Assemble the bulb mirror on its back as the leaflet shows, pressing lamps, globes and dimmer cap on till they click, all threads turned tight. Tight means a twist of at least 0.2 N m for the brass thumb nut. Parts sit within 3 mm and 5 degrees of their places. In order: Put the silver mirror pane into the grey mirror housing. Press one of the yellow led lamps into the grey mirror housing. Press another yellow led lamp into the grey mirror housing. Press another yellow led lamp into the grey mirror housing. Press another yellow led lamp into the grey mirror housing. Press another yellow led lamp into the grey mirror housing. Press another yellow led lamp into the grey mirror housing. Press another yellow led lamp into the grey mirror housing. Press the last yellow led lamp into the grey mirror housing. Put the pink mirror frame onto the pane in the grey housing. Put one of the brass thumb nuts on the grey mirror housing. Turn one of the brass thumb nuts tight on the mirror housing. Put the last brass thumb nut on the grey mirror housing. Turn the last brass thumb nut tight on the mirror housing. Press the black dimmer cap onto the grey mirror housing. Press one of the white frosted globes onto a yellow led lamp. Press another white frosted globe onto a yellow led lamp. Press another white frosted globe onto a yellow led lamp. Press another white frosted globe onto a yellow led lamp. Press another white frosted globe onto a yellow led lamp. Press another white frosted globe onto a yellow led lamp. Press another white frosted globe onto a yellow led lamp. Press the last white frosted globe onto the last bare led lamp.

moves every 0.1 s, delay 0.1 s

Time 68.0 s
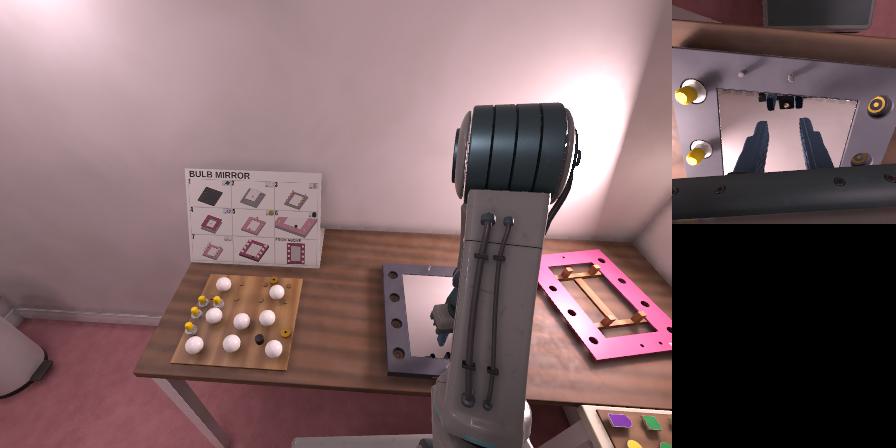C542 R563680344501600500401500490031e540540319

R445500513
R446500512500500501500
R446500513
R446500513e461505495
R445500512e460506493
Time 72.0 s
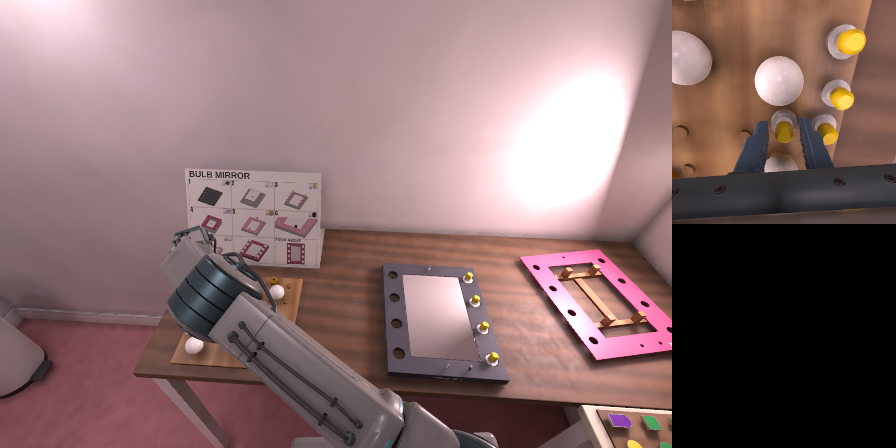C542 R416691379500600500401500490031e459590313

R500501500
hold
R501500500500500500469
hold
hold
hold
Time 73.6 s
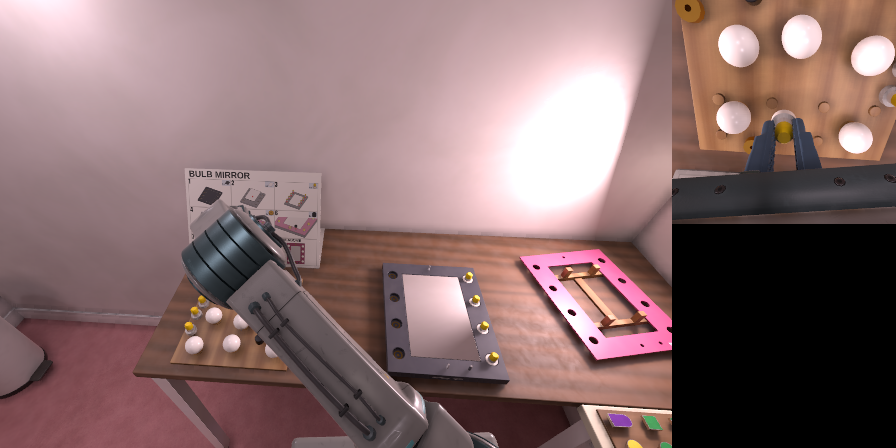C542 R444678384499600500401499489017e469572314

R554499511
R554498510
R554498510
R554498510
R554499510
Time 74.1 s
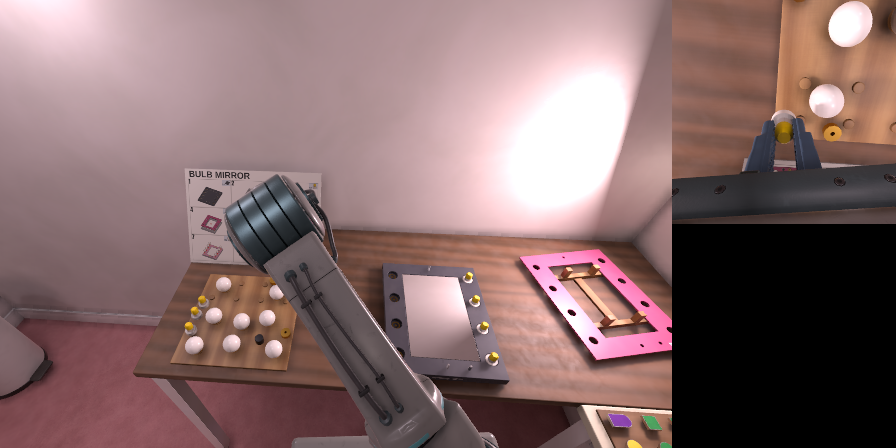C542 R473678389499600500401499489017e481564321

R554498510e522495513
R554499510
R554499510500500499500
R554498510
R554498510
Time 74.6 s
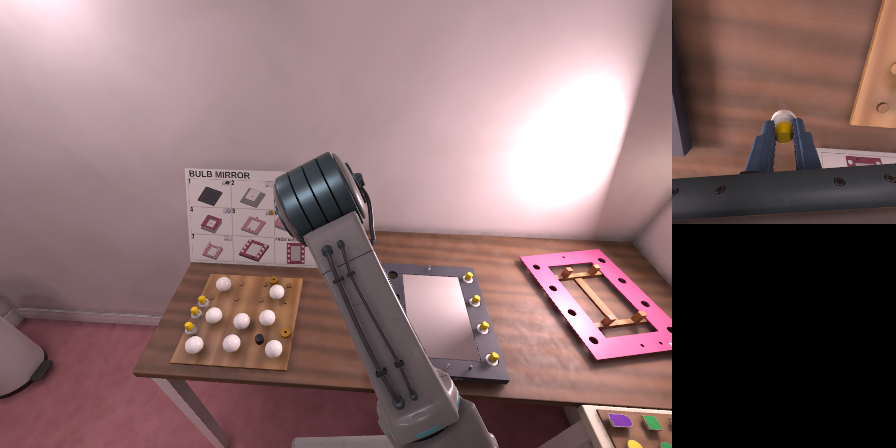C542 R502677395500600500401500489017e494560328

R554499511
R554499511
R554499510e525504514
R554498510
R550498509
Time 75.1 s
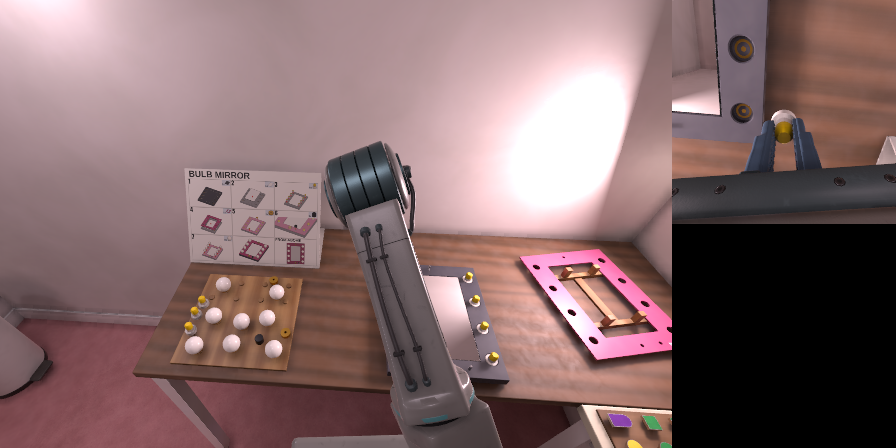C542 R531676400500600500401500489017e509560335

R532499506500500499500
hold
hold
hold
hold
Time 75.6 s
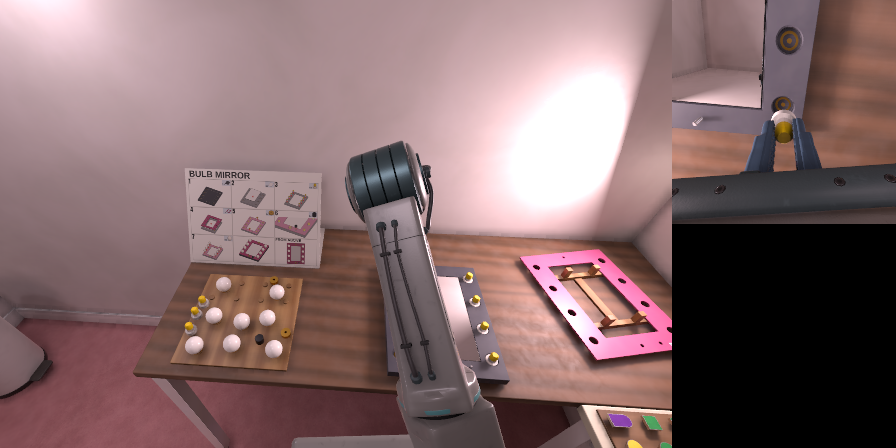C542 R542676402501600500401501489017e516562338

hold
hold
R499500500
hold
hold
hold
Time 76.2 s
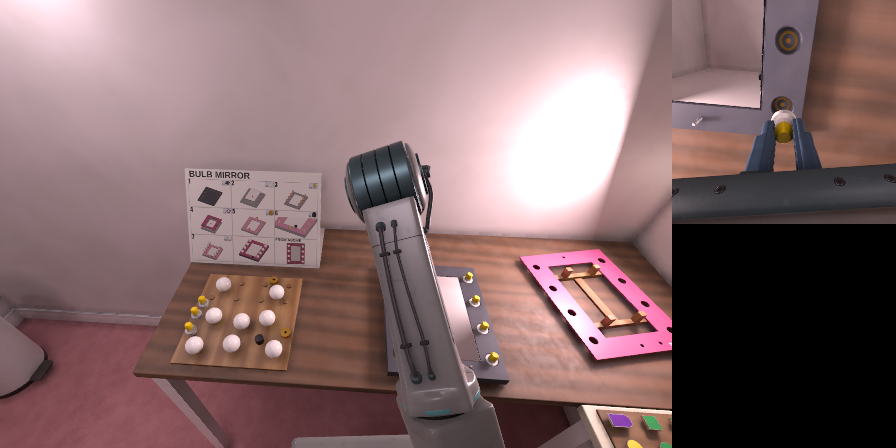C542 R541676402501600500401501489017e516562338

R501513500
R502526500
R502527501
R501519501
R500513500
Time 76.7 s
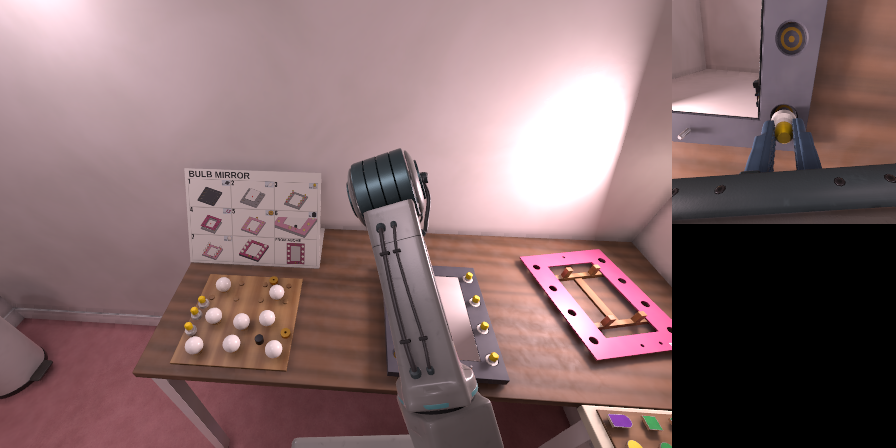C542 R542684402501600500401501489017e517566341

R500512499
R500515500
R500519500
hold
R499515504
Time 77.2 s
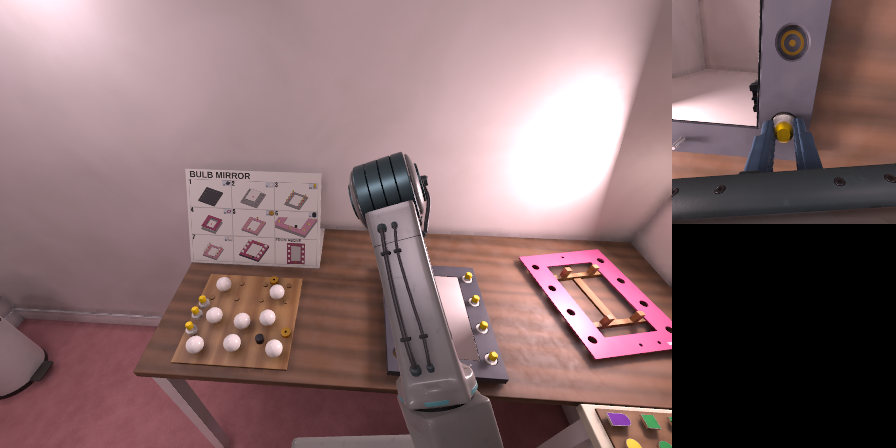C542 R542688403500600500401500489017e518568344

R499513504
hold
R499512504
R499507503
R499502503500500501510
R499501503500500501508
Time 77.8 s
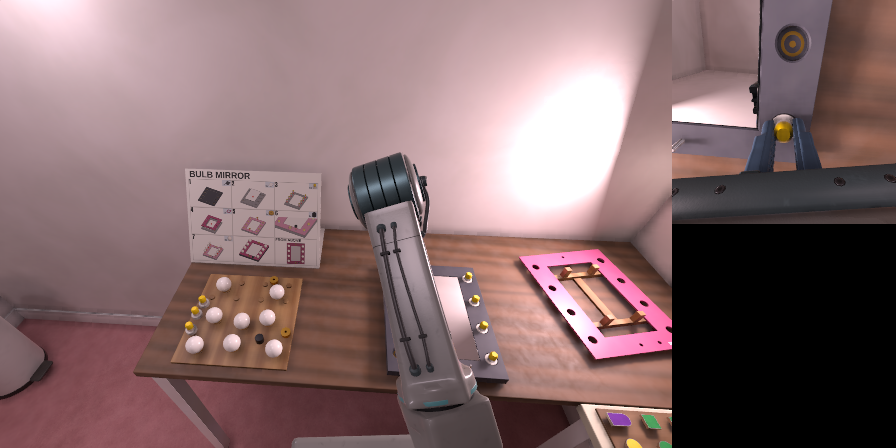C542 R542688402501600499401501489017e517568344

hold
hold
hold
hold
R500501500508500501500
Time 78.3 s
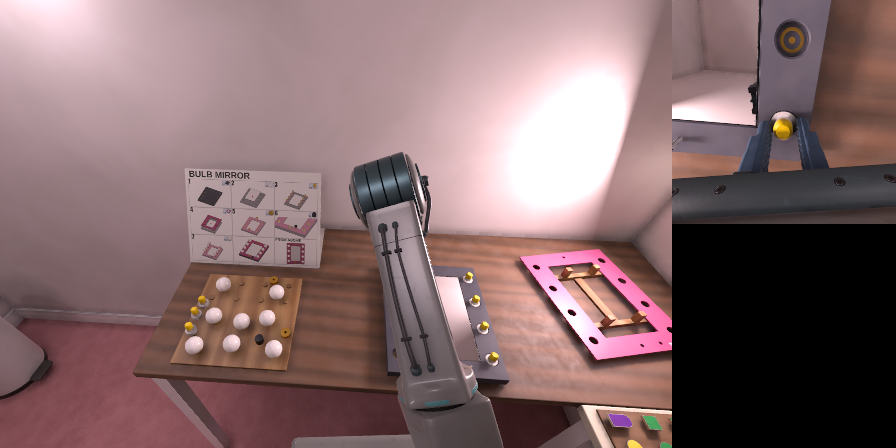C542 R542688402500600499401500489025e518568343

R500500499515500501500
R501500498511500501500
hold
hold
hold
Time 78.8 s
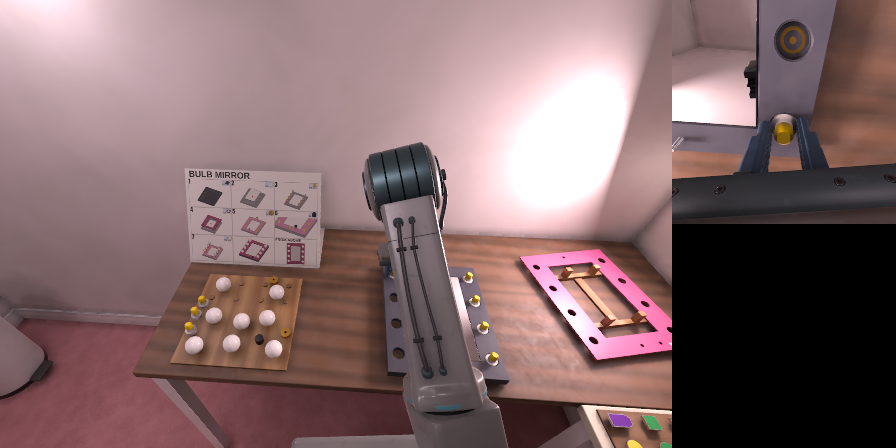C542 R542688402499599513401500489025e522563340

R500500500500500500475
hold
hold
hold
R500500500498500500500
R500500501494500499500e489509504
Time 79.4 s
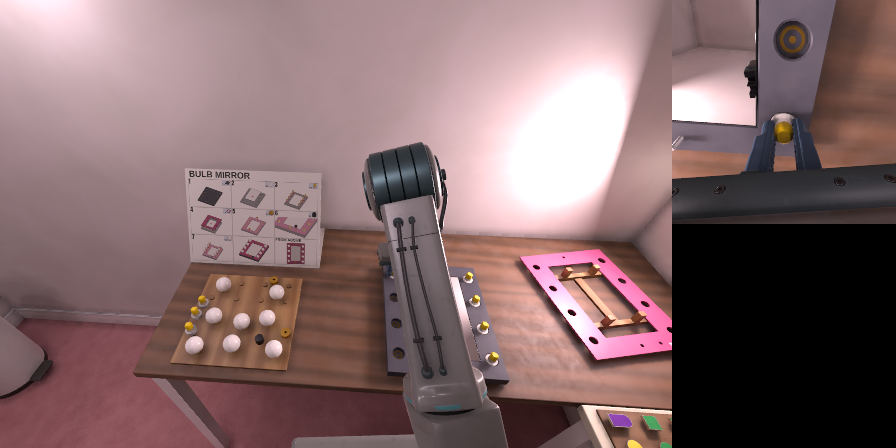C542 R542688402499599513401500489017e522563340

R500500501492500499500
R500500501491500499500
R500499501493500499500
hold
hold
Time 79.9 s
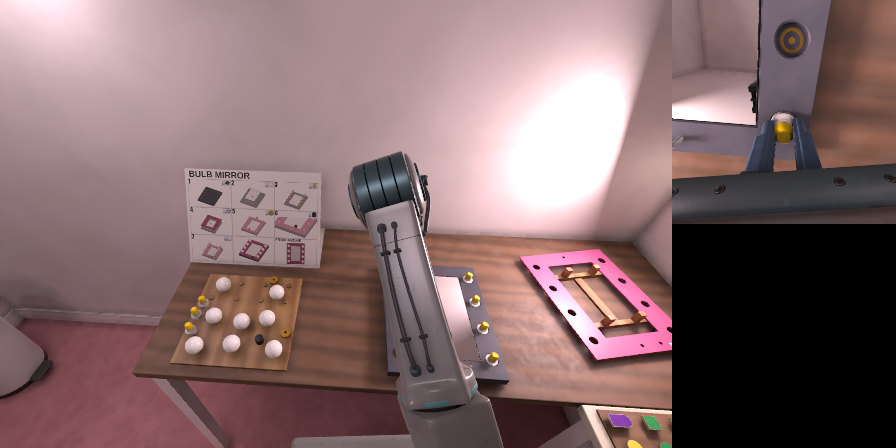C542 R542688402500600499401500489017e518568343

R500502500
R500505501
R500509501
R500511502
R500511502
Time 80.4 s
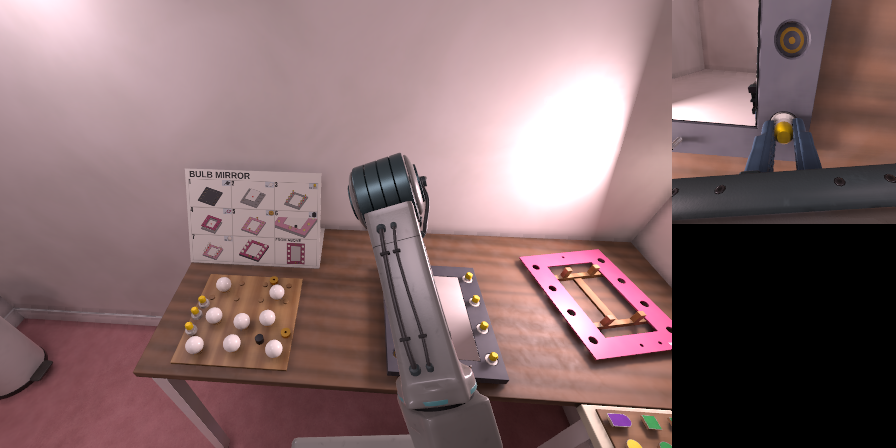C542 R542689403500600500401500489017e518569344

hold
hold
R500503501
R500500500501500500514
hold
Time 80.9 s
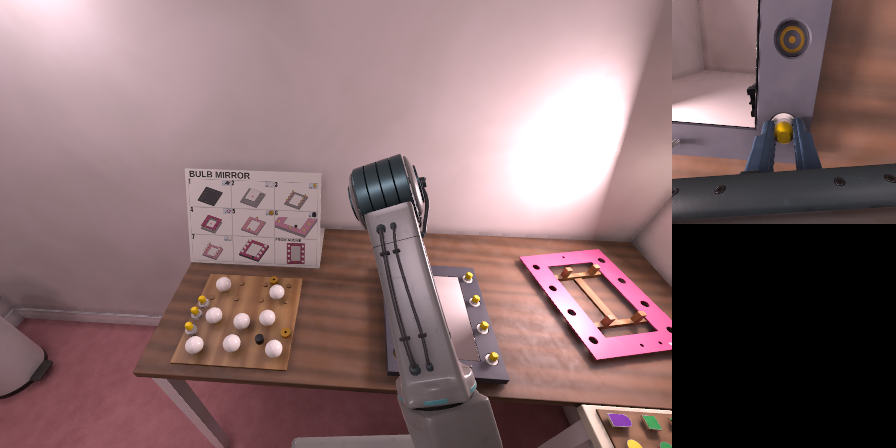C542 R542689402500600499401500489018e518570344

hold
R500499499500500500500
R499497500
R496483499
R490470498
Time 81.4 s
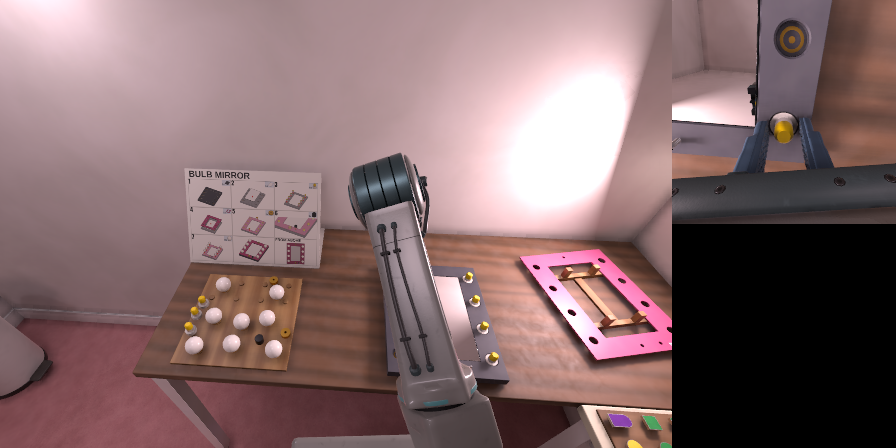C542 R541688402500600499401500489031e518569343

R473476495e480485485
R457491493
R447500492
R448500491
R448500491
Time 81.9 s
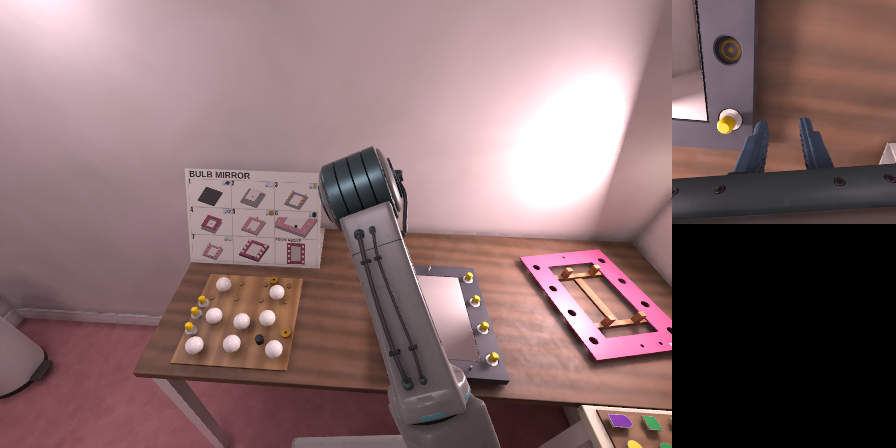C542 R522680399500600500401500489031e507563336

R447501491
R447500491e472502486
R448500491e472504486
R448500491e474504486
R448500491500500501500e475505486
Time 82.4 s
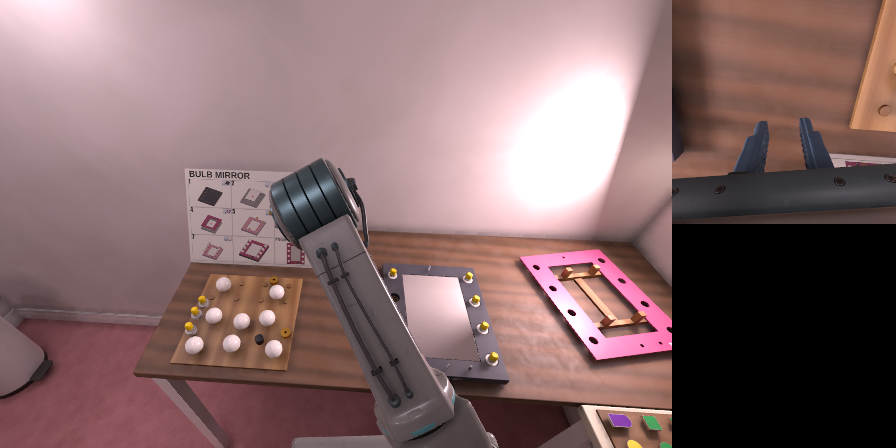C542 R494681394501600499401501489031e492563329

R448500491
R448500491
R448500491
R448500491
R448500490
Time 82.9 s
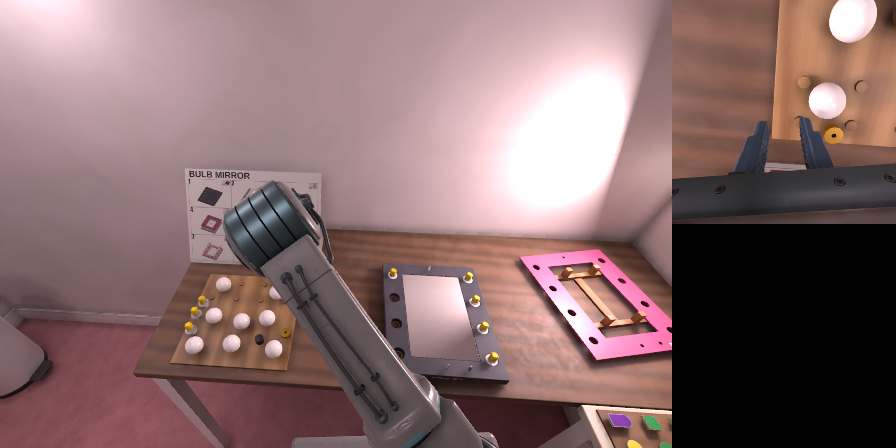C542 R469680390500600500401500490031e480567322

R448500491
R448500491e478516488
R448500491e479518489
R448500491e481520491
R448500491e483521493
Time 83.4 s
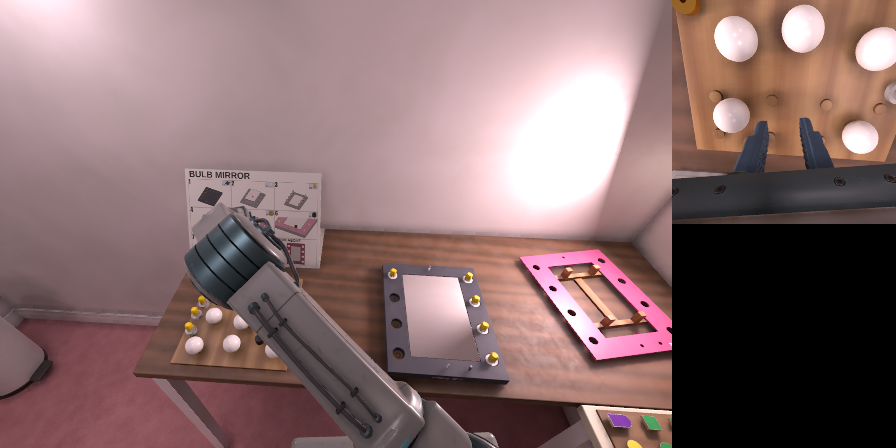C542 R438681385500600499401500490031e468575316

R448499491e483524495
R448499491
R448500491
R452500492
R470500495
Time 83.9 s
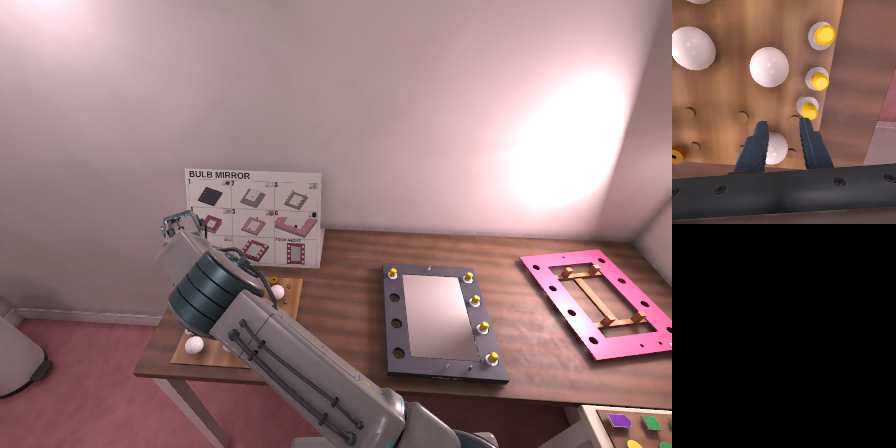C542 R410680380501600499401500490031e459589313

R490500498
hold
hold
hold
hold
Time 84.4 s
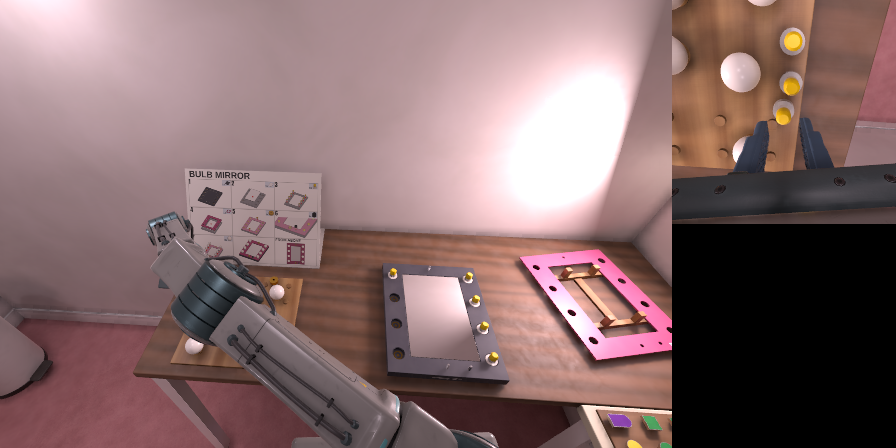C542 R405680379500600499401500490031e458594314

hold
R501500501
hold
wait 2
R500514501
R500526501
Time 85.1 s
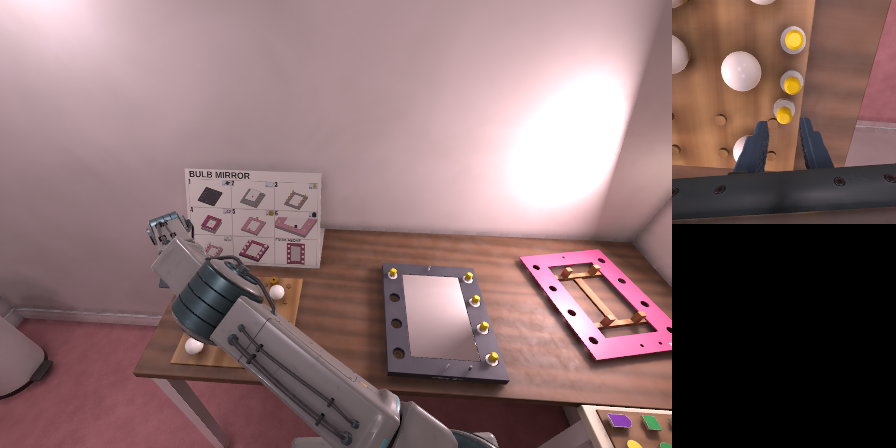C542 R405681379500600500401500490031e458594314

R500527500
R500518500
R500510500
R500505500
hold
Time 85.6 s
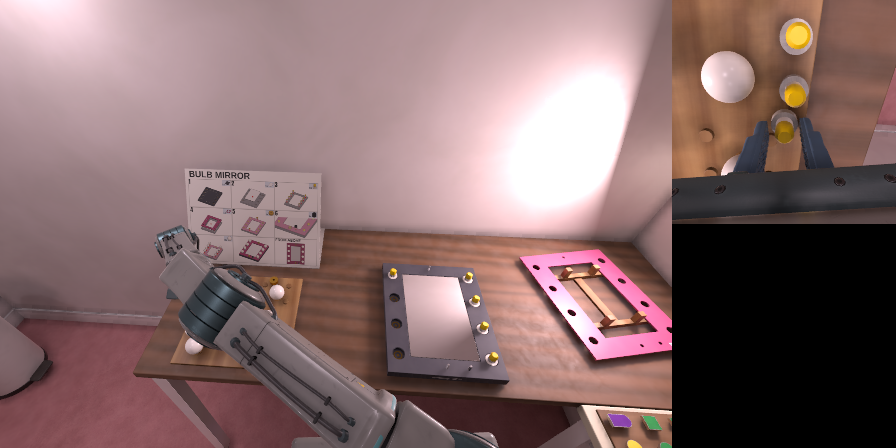C542 R406692379500600499401500490031e458601316

R500499500500500500469
hold
R501500500
hold
R501497499
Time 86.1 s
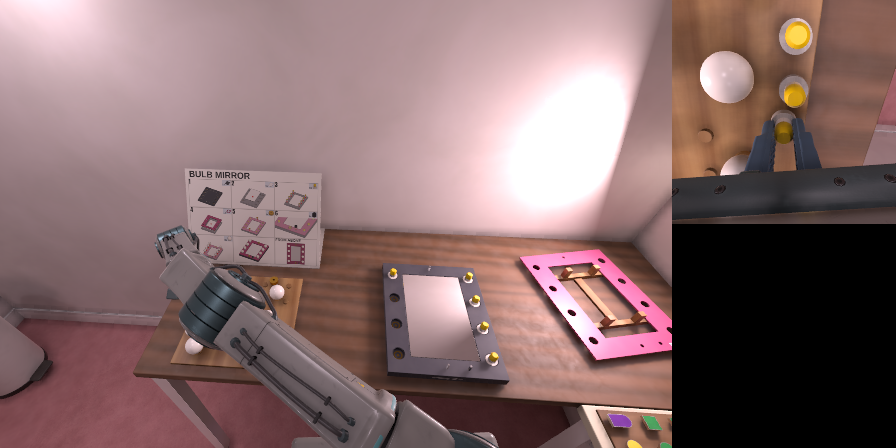C542 R406692379500600499401500490016e458601316

R503481500
R509466500
R528472501e506461489
R547488501e509459490
R556496502e513461494
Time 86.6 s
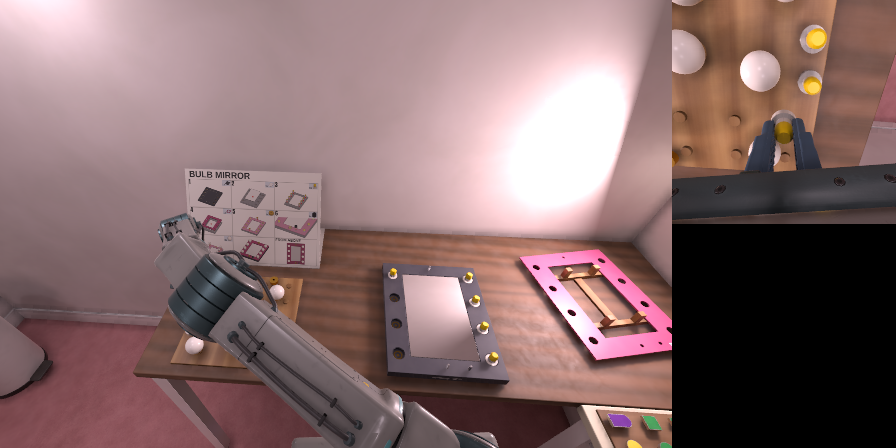C542 R414682380500600500401500490016e459590313

R557496501
R557497501
R557498501
R557498502
R557498502
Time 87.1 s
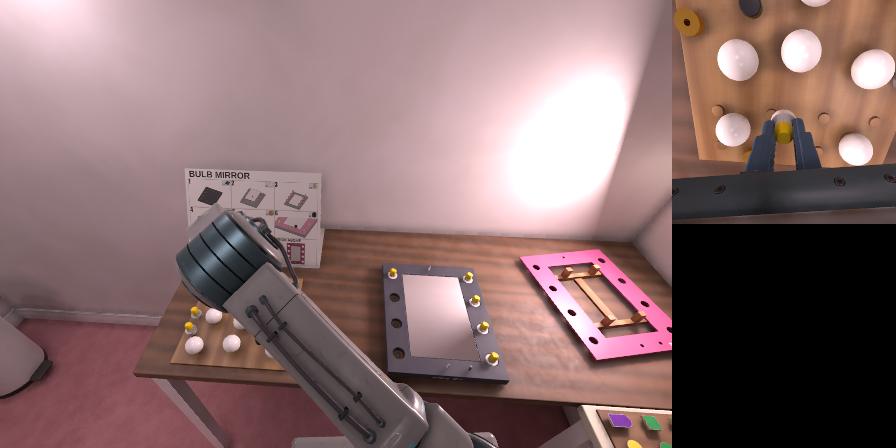C542 R441680380500600500401500489016e468571312

R556498501e521480506
R556497501e521482506
R557497501e523484508
R557498501e525485509
R557498501e526486510
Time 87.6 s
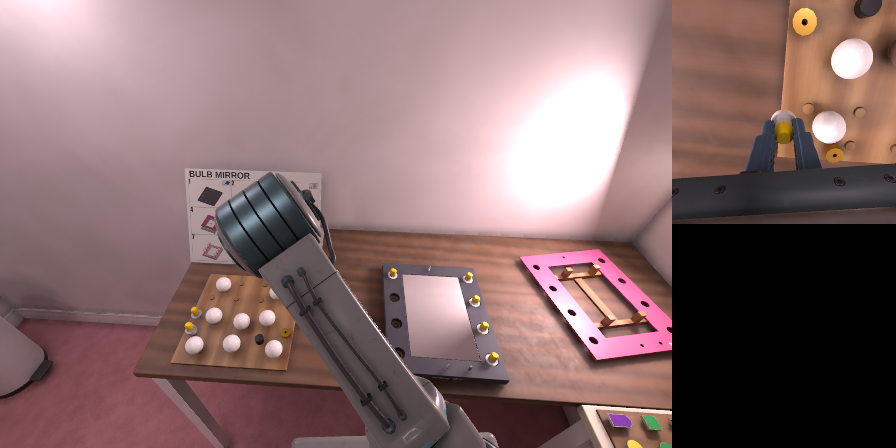C542 R471679381500600500401500489016e480560316

R556497501e526488511
R556497501e527489511
R557498501e528491511
R557498502e528493511
R557498502
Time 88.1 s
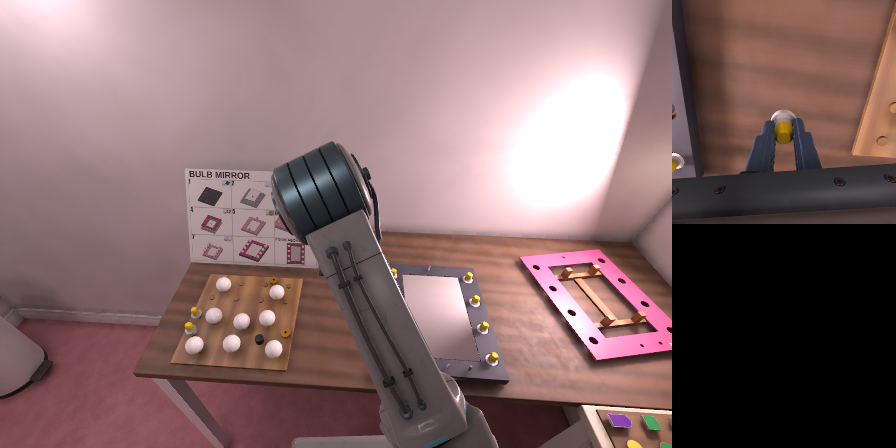C542 R505678381500600500401500489016e495554322

R557497501
R557497501
R556498501
R552498501500500499500
R533498500
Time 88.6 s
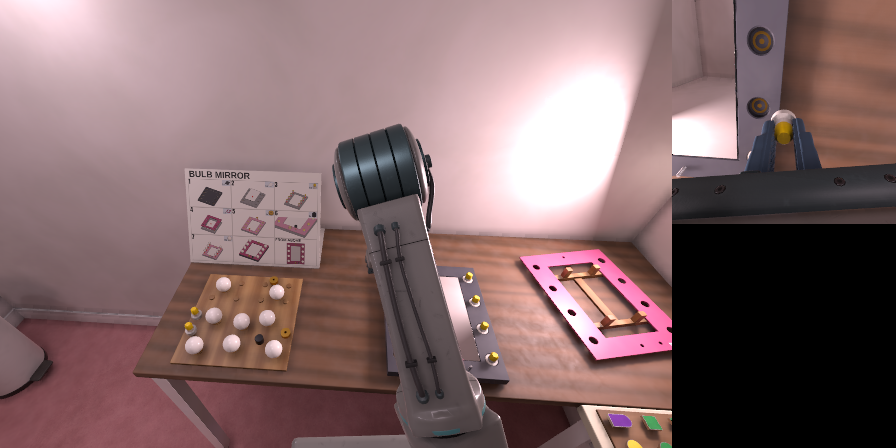C542 R532676382500600499401500489016e512551328

R512499500
hold
hold
hold
hold
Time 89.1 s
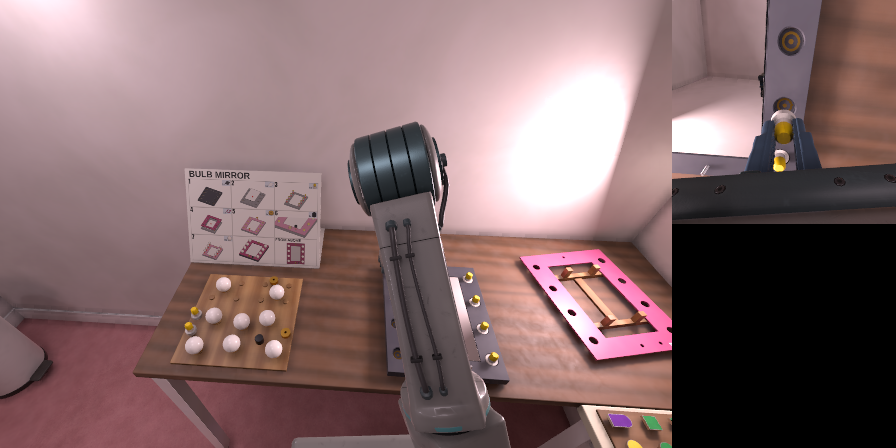C542 R540676382500600499401500489016e516551329

R499500500
R499500499
hold
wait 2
R500513501
R500525502e499516515
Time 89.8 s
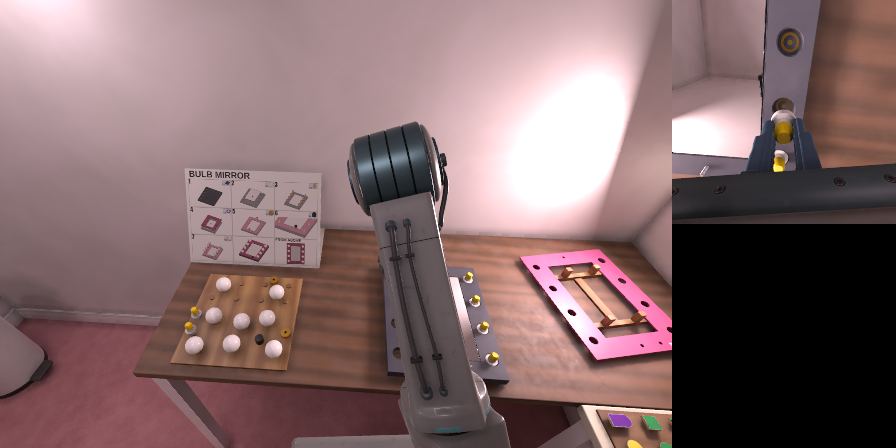C542 R540676382500600499401500489016e516551329

R500526502
R500519500
R501514499
R500512500
R500511500
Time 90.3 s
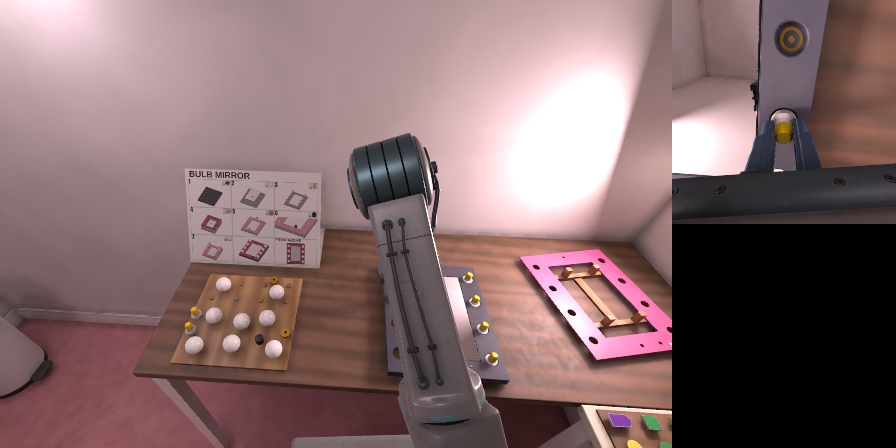C542 R540687382500600499401500489016e517557335

R500512501
R500512501
hold
hold
R500504500
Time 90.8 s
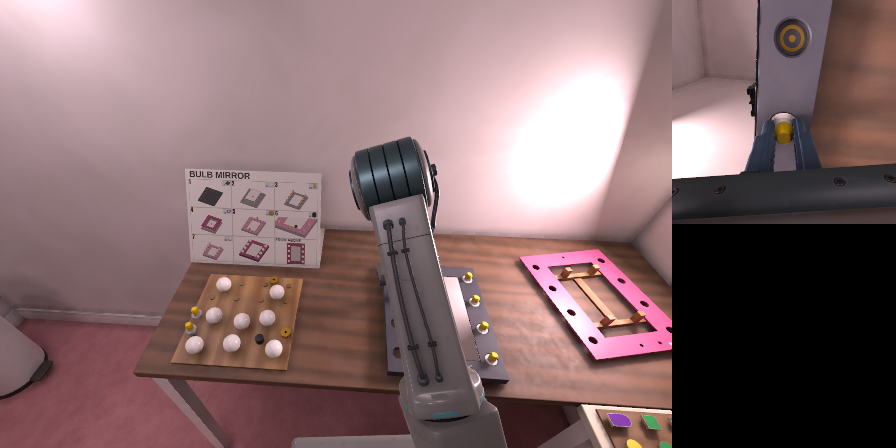C542 R540689383500600499401500489016e517559337

R500500500500500500514
hold
hold
R500499500
R499496500
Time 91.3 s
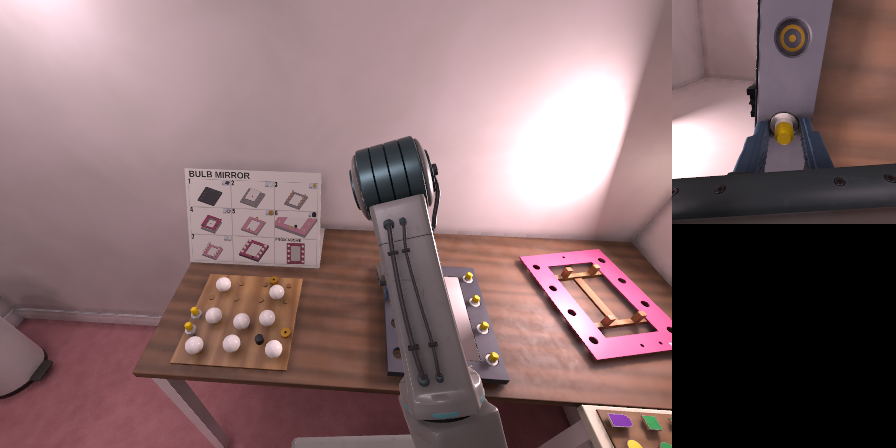C542 R540689382500600499401500489030e517559336

R498481499
R493468499
R476474497
R458489496e473494485
R449498496e468499487
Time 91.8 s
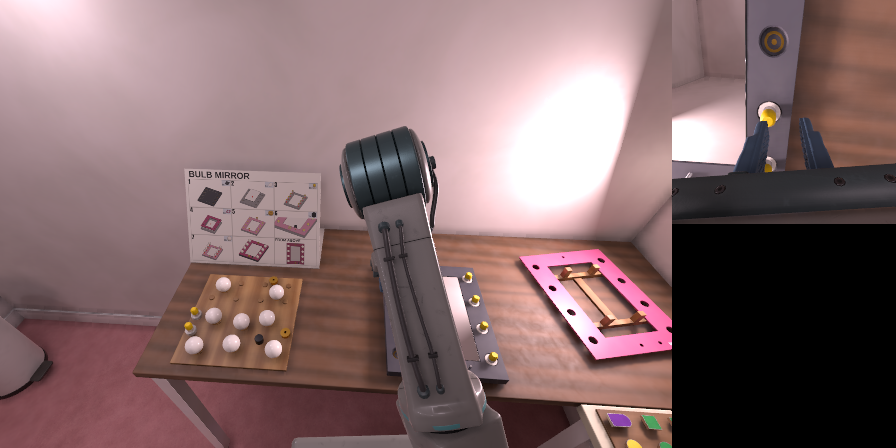C542 R533679381500600500401500489030e514553330

R447500496e469501487
R447500495e471502487
R447500495e472503487
R447500495e473504487
R447500495500500501500e473505487
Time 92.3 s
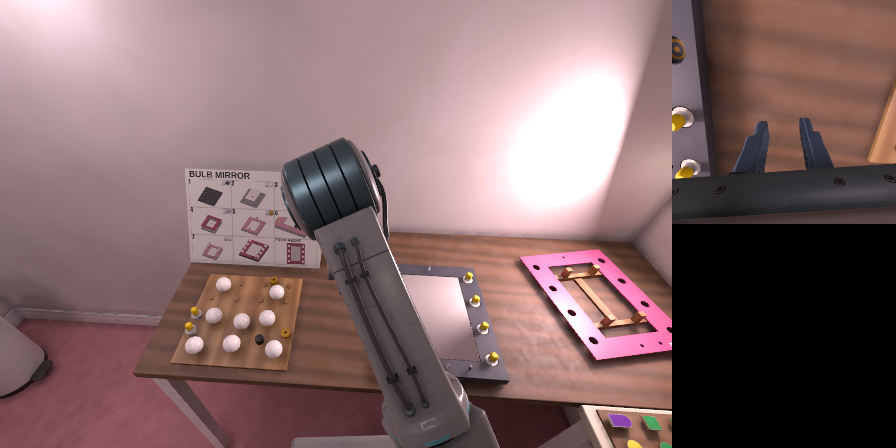C542 R505679379501600499401501489030e498553323

R447500496e474506486
R447500496e475508487
R447500495e475509487
R447500495e476510487
R448501495e476512488
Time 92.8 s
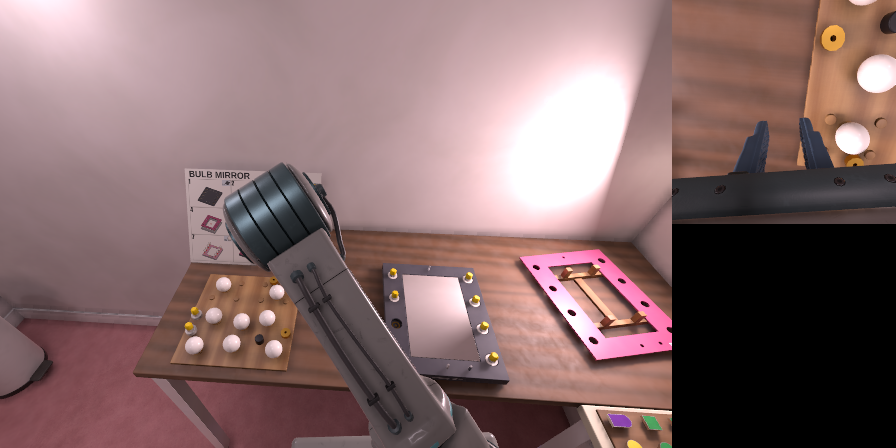C542 R476679377500600499401500490030e483557316

R448500495
R447500495
R447500495
R448501496
R448501496
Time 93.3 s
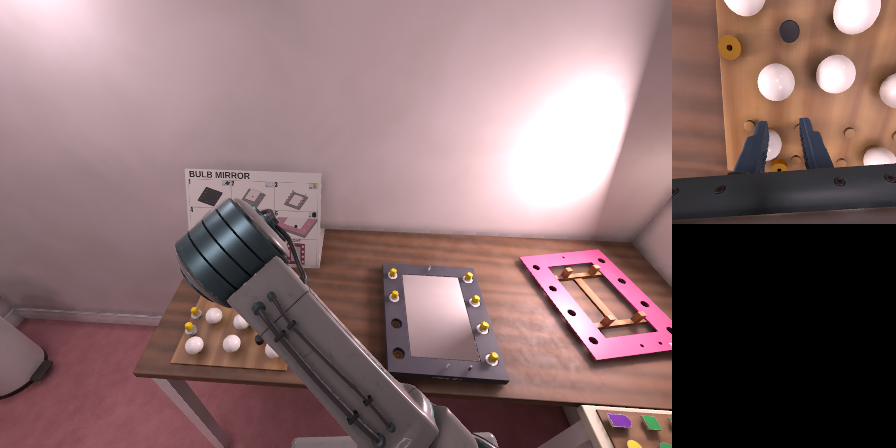C542 R448679374500600499401500490030e471564310

R447501495
R447501495e480524492
R447501495e481527494
R447501495e484529497
R448500496e486531500
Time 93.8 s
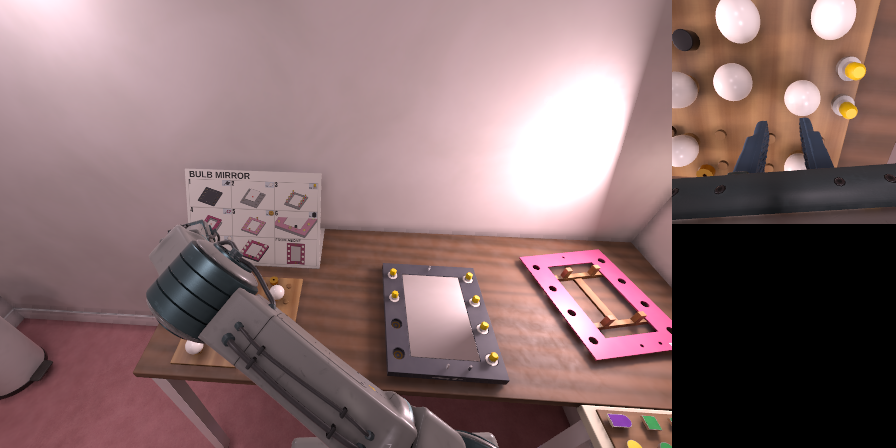C542 R422680372500600499401500490030e461577306

R451500495
R470501497
R490501499
hold
hold
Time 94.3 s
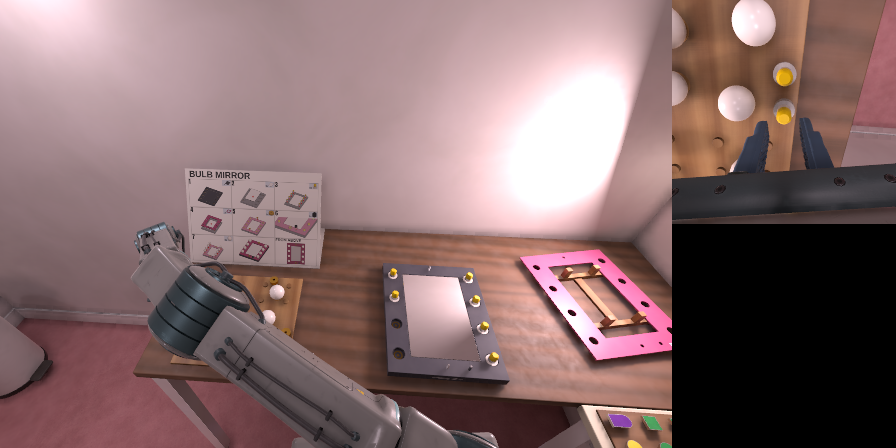C542 R403680370500600499401500490030e455590307

hold
hold
hold
R501499501
hold
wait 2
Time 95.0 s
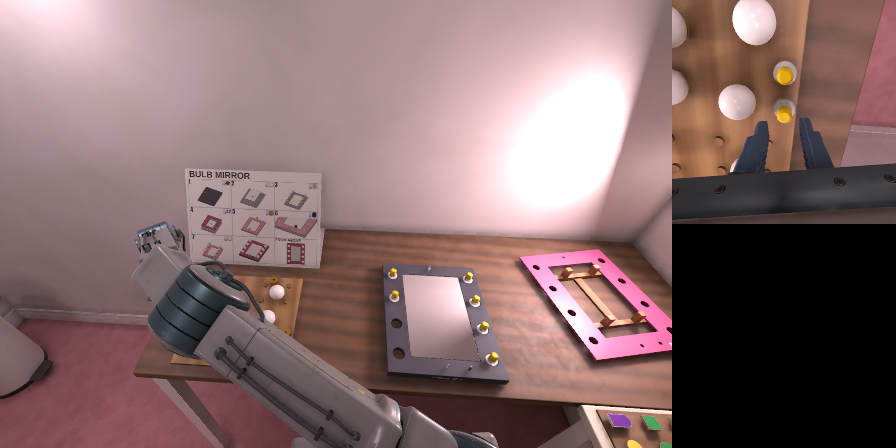C542 R403680370500600499401500490030e456589307

R500515500
R500528500
R500528500
R500518500
R500509500
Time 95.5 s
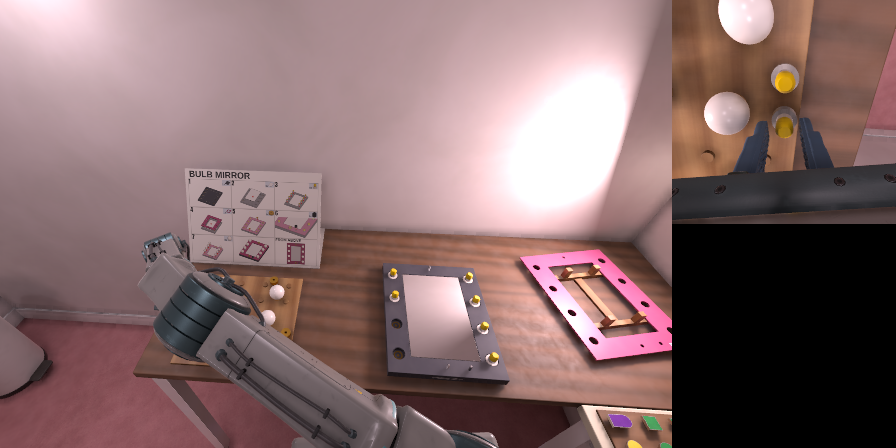C542 R404690370500600499401500490030e455594308

R500505500
hold
hold
R500500500500500500469
hold
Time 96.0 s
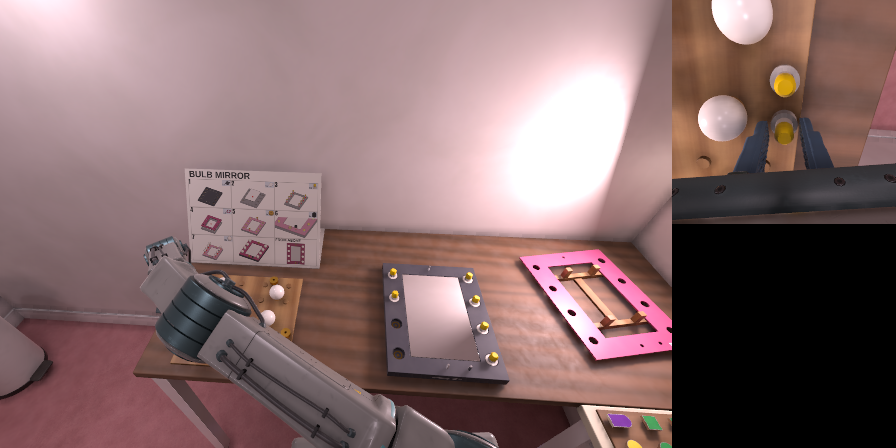C542 R403692370500600499401500490030e455596309

hold
hold
R501496500
R501481499
R503466499
R516466499
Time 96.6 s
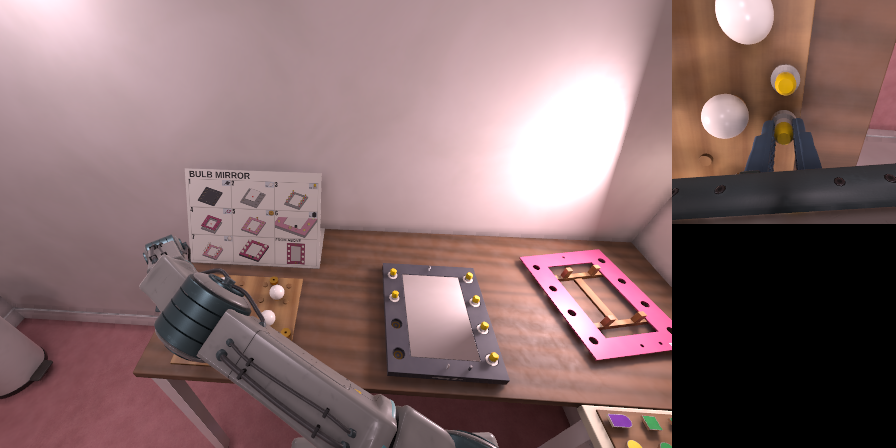C542 R404689370500600499401500490017e455594308

R532476498e509462489
R545487497e512461489
R552494497500500500500e515464493
R555499498e517468497
R555500497e518471499
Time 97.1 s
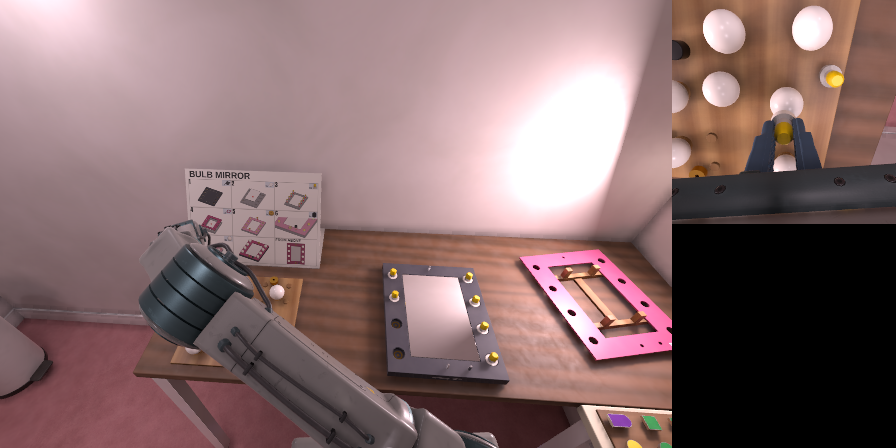C542 R421677369499600500401499489017e461574304

R554499497e518474501
R553499496e519477502
R554499497e521478504
R554500497e522480505
R554499497e522481506
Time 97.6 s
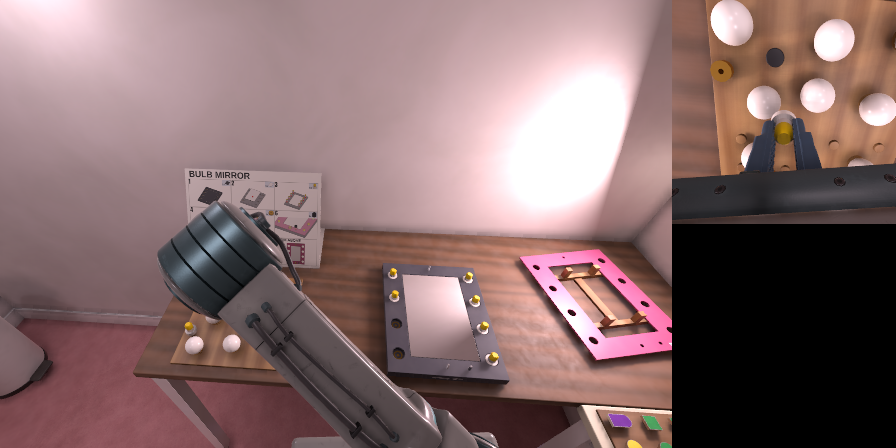C542 R450677367499600500401499489017e471560304

R554499497
R554499497
R554500496
R554500496
R554499497
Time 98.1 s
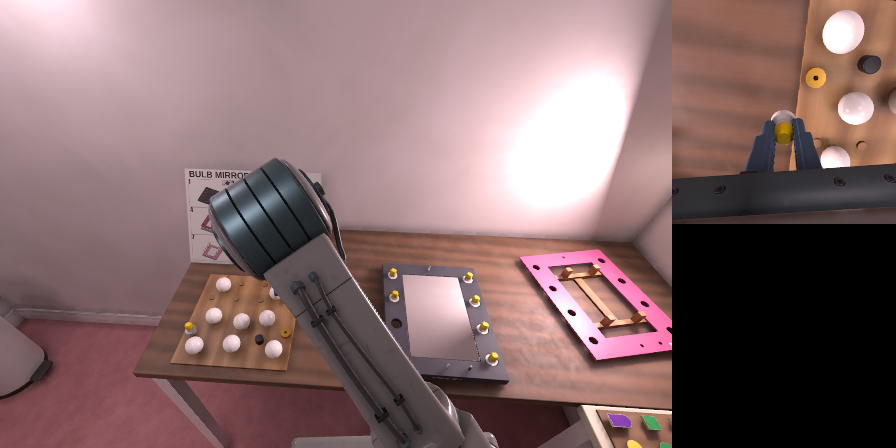C542 R476677366499600500401499489017e485551309

R554499497
R554499496e524492509
R554499496e524493508
R554500497500500499500e527494510
R554499497
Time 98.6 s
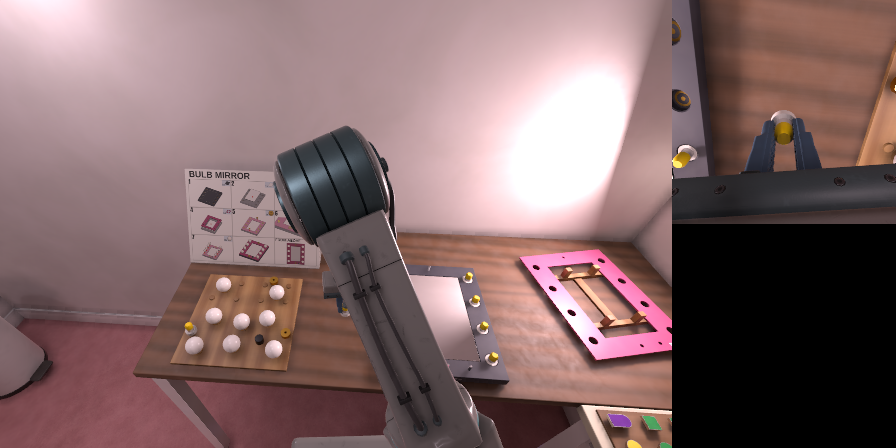C542 R508677363499600500401499489017e500545314

R554499497
R554499496
R550499497
R531500498
R511500499
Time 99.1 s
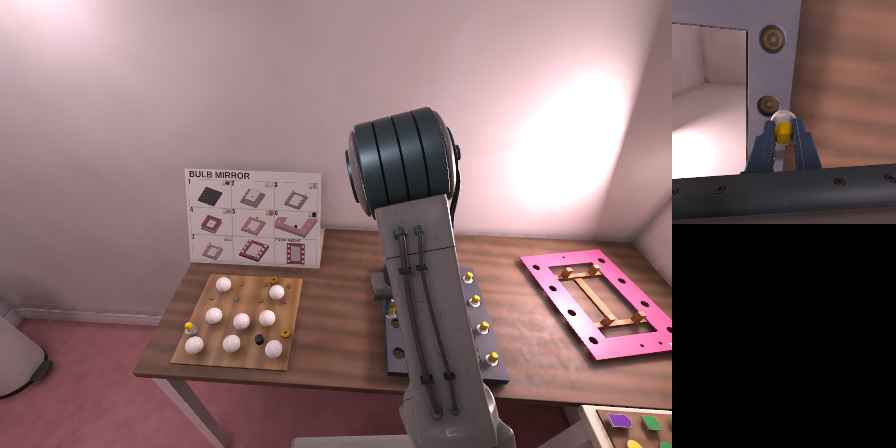C542 R536676362500600500401499489017e517542319

hold
hold
hold
hold
hold
